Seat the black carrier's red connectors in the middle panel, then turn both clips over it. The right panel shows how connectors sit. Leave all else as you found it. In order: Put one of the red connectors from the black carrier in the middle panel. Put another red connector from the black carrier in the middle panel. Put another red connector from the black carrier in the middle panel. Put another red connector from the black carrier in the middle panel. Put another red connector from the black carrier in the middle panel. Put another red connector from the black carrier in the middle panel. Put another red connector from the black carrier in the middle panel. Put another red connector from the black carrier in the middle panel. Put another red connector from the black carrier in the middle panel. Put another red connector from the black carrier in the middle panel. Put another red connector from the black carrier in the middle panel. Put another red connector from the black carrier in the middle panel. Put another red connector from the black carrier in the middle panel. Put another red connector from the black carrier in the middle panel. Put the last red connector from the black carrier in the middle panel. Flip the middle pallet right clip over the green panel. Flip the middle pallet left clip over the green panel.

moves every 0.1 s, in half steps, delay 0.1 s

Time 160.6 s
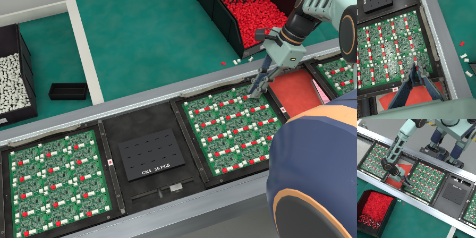C551 R544711442460591487470500595008e571605374

R500500500
R500500500500500500510
hold
hold
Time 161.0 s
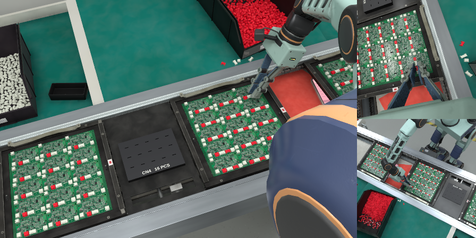C551 R544710442460591487470500595017e571605374

R498500499
hold
R498498499
R500496500
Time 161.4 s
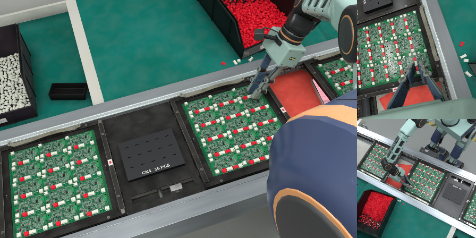C551 R543710442460591487470500595018e571605374

hold
hold
hold
R500492500
R501484498
